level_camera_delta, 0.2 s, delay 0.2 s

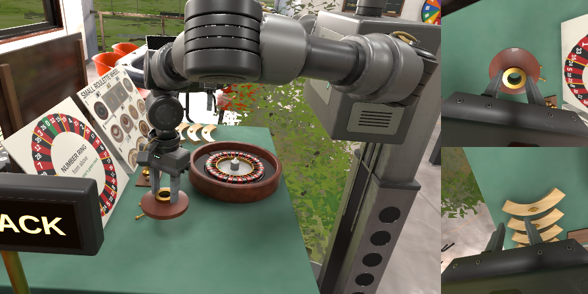R -18 439 1262, 0 100 0, -2 0 -100, 41. L -103 432 607, -1 100 0, -85 -1 52, 46. Base. Camera 557, 3 45 89, 100 -6 0

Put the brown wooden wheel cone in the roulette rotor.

R500500500 L570496607500500499490 B500500500
